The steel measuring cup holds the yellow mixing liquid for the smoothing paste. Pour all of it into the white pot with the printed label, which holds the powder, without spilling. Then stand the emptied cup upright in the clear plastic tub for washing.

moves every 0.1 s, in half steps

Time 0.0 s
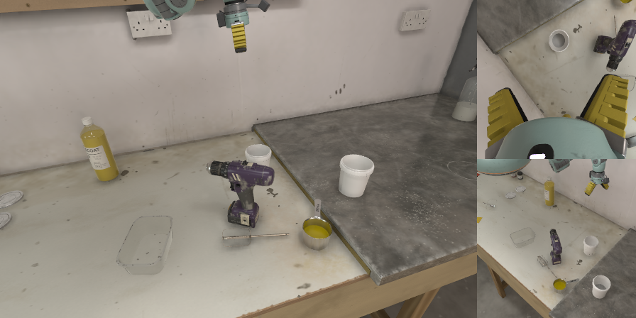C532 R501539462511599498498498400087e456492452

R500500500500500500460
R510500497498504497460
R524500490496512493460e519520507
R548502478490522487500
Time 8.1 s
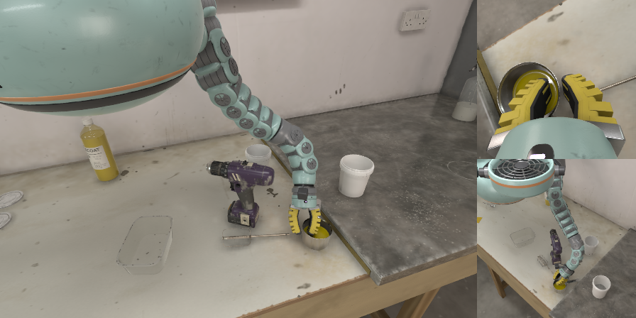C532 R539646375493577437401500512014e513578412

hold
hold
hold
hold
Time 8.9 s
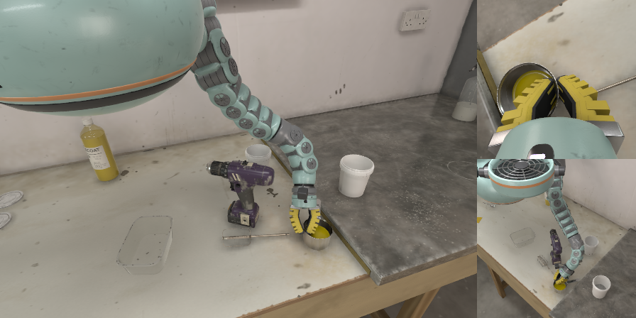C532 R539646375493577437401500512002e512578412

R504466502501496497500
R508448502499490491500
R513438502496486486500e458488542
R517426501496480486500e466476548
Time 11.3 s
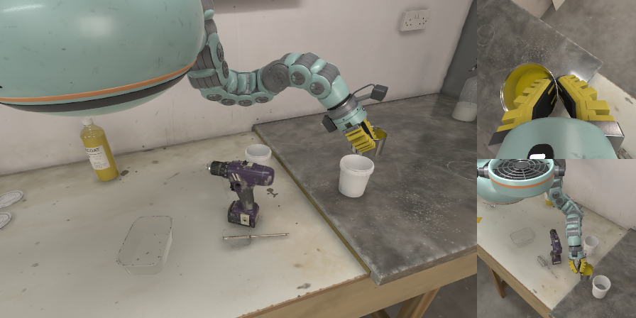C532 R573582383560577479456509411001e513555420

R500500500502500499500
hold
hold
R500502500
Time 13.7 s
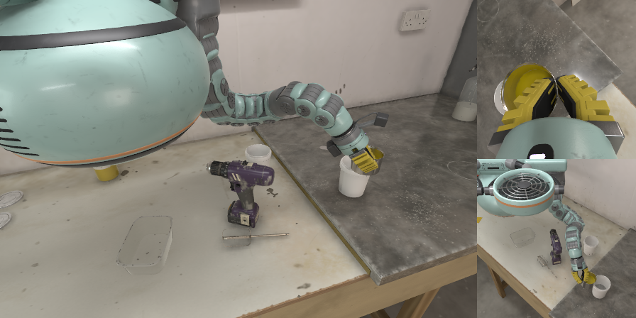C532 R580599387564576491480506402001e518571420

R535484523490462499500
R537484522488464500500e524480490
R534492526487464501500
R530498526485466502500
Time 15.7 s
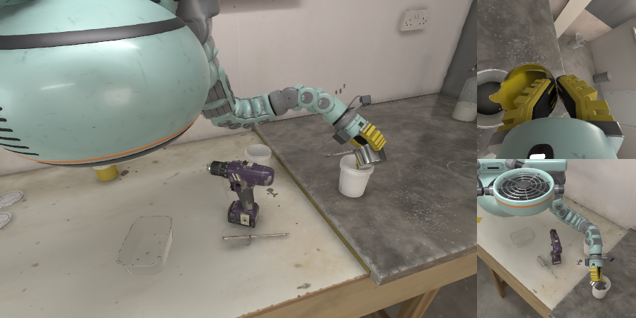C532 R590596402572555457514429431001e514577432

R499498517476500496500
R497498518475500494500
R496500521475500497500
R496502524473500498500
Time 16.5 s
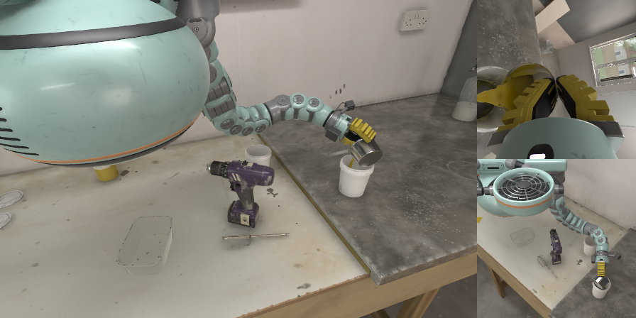C532 R588597411575529440508407464001e509586435

R496496524468500494500
R496496521466500495500
R498494520466500495500
R498496520465502496500
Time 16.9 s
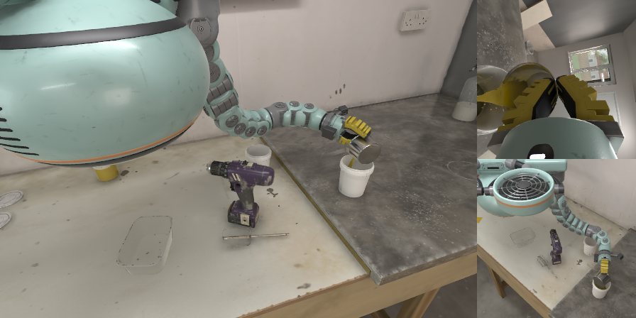C532 R587596415575510435503401488001e509590435

R497498518464502494500
R496502521462500495500
R496502521462500495500
R498500520464500494500
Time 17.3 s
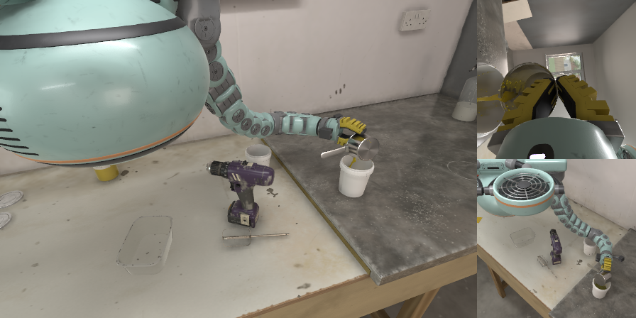C532 R587596420575489435499401516001e511592437

R497504518465500496500
R498508515467500496500
R498506513476500496500
R500502507484500496500
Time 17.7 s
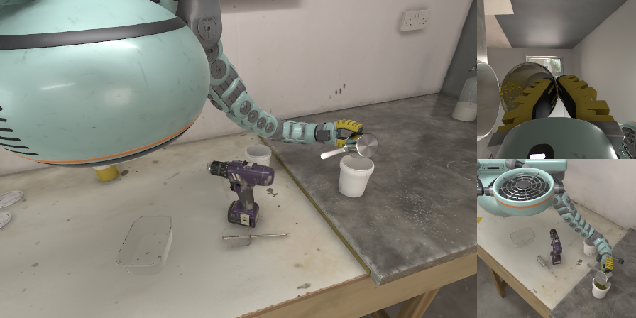C532 R586597423575473439495407536001e514592439

hold
hold
hold
R500502500498500501500
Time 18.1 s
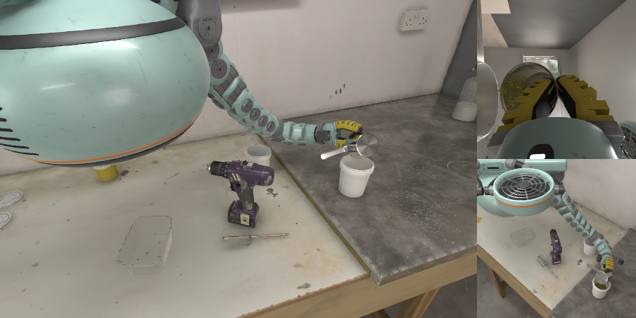C532 R586597423574471440495408538001e515591440

hold
hold
hold
hold
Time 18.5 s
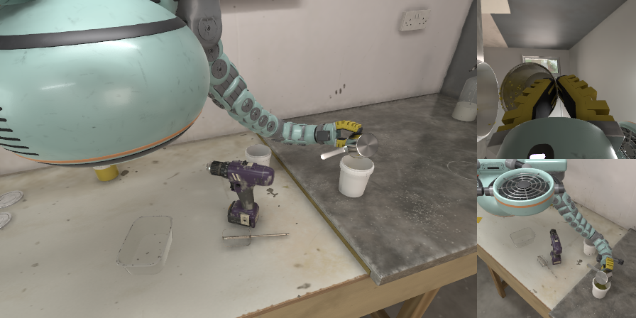C532 R586597423575471440495408539001e515591440

hold
hold
hold
hold
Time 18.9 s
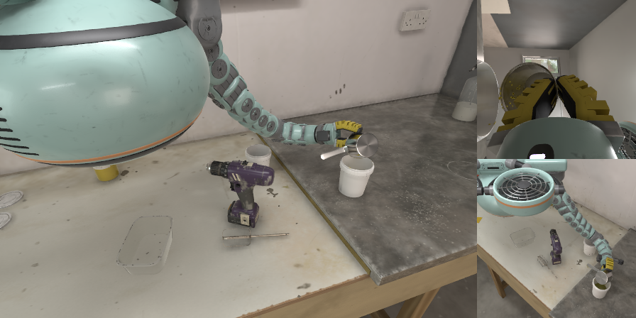C532 R586597423575471440495408539001e515591440

hold
hold
hold
hold
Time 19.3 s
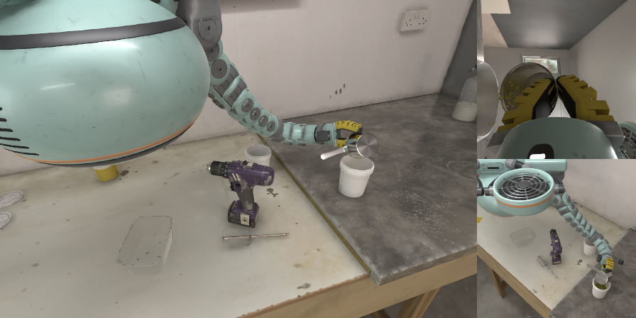C532 R586597423575471440495408539001e515591440

hold
hold
hold
hold
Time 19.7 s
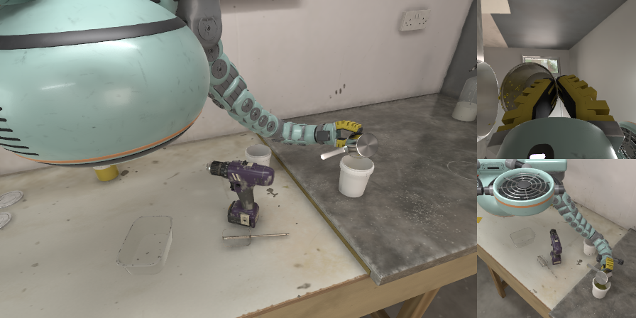C532 R586597423575471440495408539001e515591440

hold
hold
hold
hold
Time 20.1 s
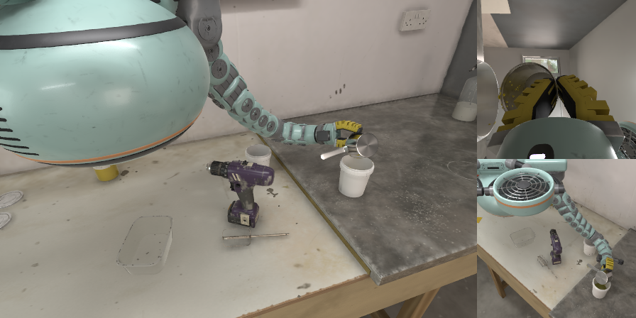C532 R586597423575471440495408539001e515591440

hold
hold
hold
hold
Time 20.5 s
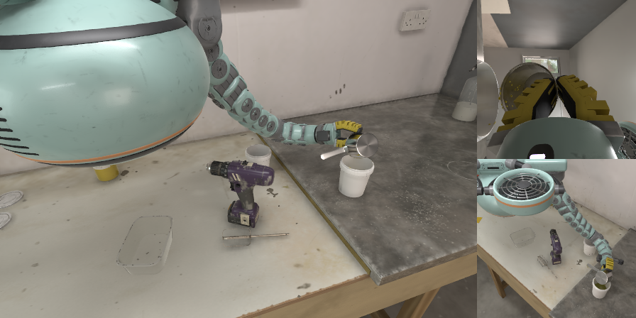C532 R586597423575471440495408539001e515591440

hold
hold
hold
hold
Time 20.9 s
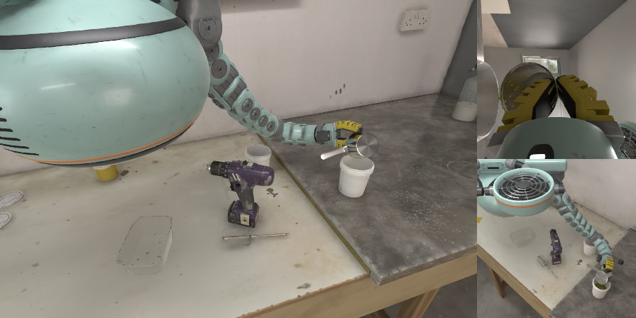C532 R586597423575471440495408539001e515591440

hold
hold
hold
hold
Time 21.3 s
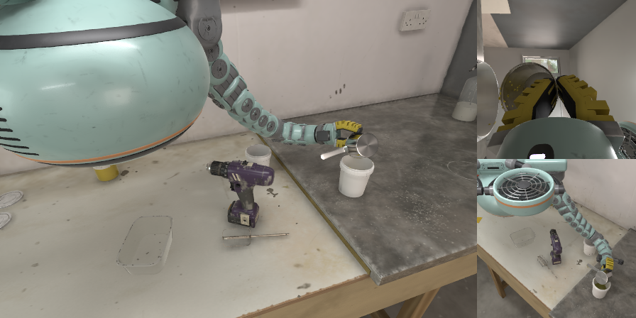C532 R586597423575471440495408539001e515591440

hold
hold
hold
hold
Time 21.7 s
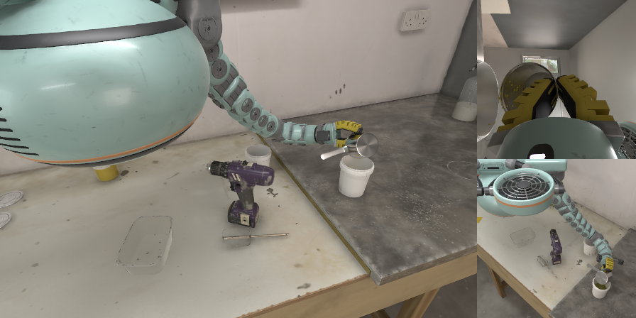C532 R586597423575471440495408539001e515591440

hold
hold
hold
hold
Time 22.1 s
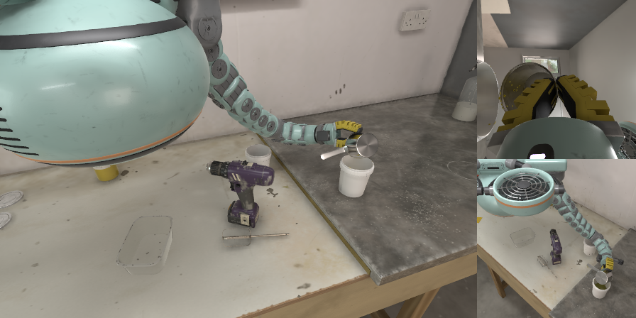C532 R586597423575471440495408539001e515591440

hold
hold
hold
hold
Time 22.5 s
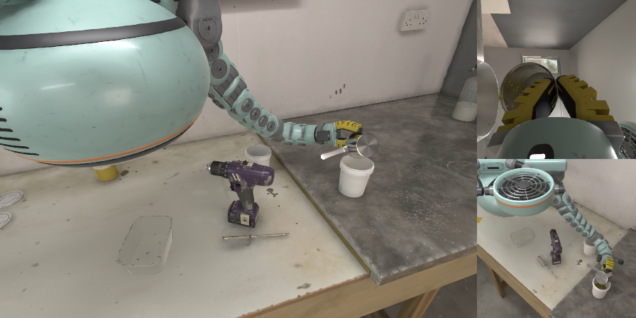C532 R586597423575471440495408539001e515591440

hold
hold
hold
hold
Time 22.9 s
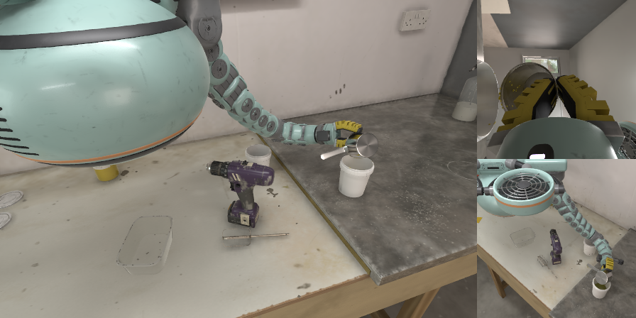C532 R586597423575471440495408539001e515591440

hold
hold
hold
hold
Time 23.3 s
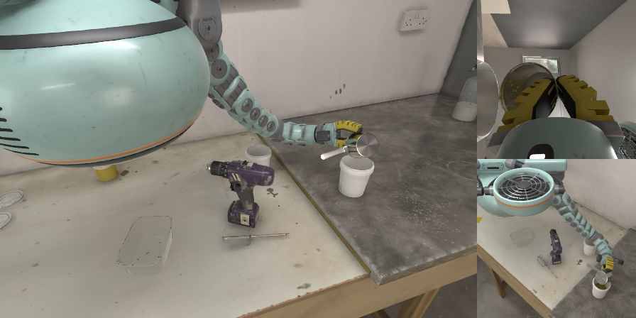C532 R586597423575471440495408539001e515591440

hold
hold
hold
hold
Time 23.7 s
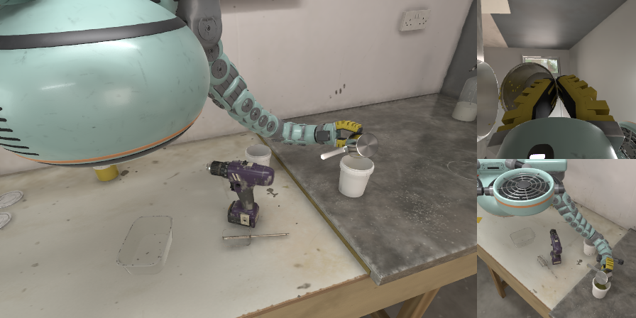C532 R586597423575471440495408539001e515591440

hold
hold
hold
hold
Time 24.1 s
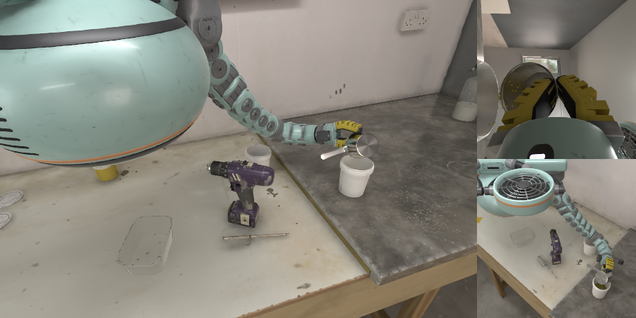C532 R586597423575471440495408539001e515591440

hold
hold
hold
hold
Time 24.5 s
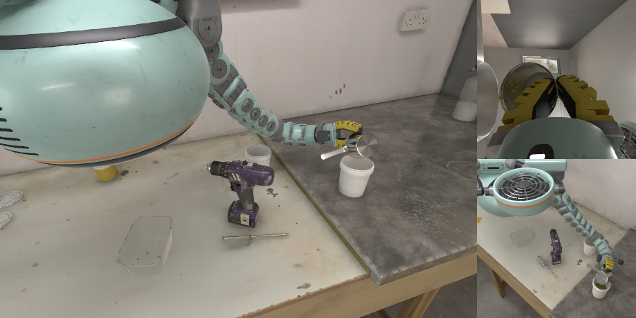C532 R586597423575471440495408539001e515591440

hold
hold
hold
hold
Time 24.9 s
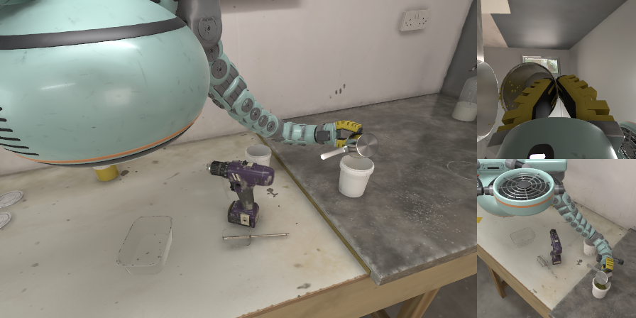C532 R586597423575471440495408539001e515591440

hold
hold
hold
hold
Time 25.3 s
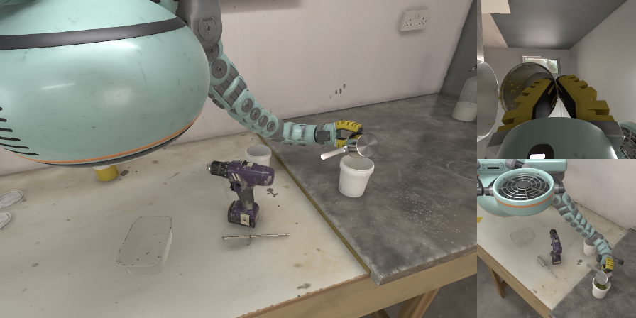C532 R586597423575471440495408539001e515591440

hold
hold
hold
hold
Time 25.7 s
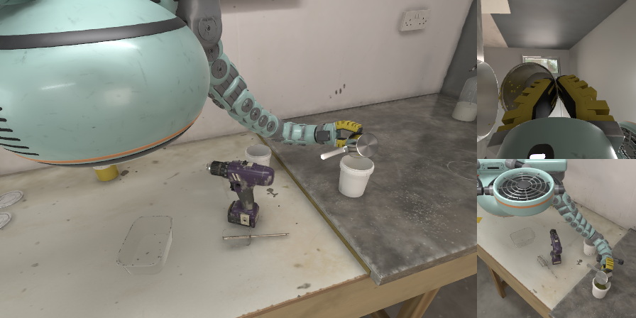C532 R586597423575471440495408539001e515591440

hold
hold
hold
hold
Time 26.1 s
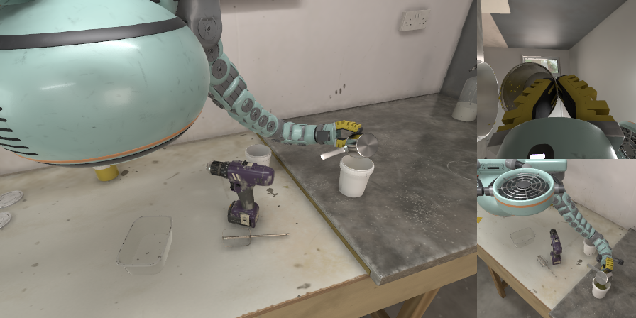C532 R586597423575471440495408539001e515591440

hold
hold
hold
hold
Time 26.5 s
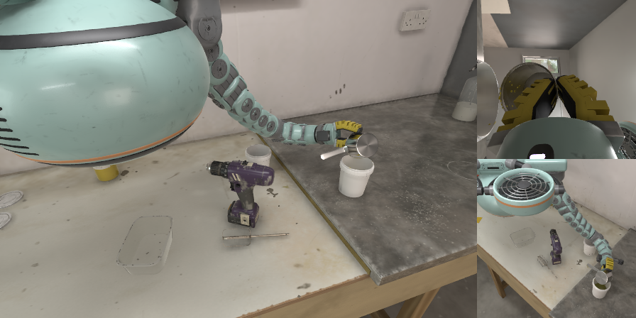C532 R586597423575471440495408539001e515591440

hold
hold
hold
hold
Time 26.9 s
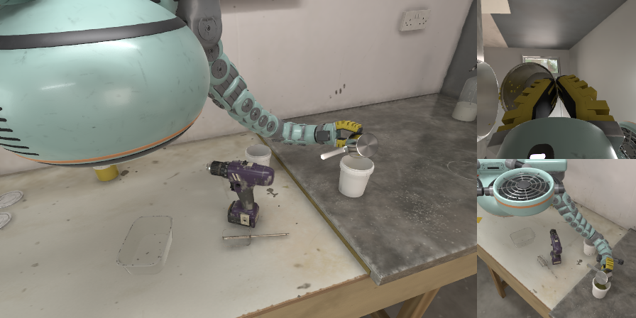C532 R586597423575471440495408539001e515591440

hold
hold
hold
hold
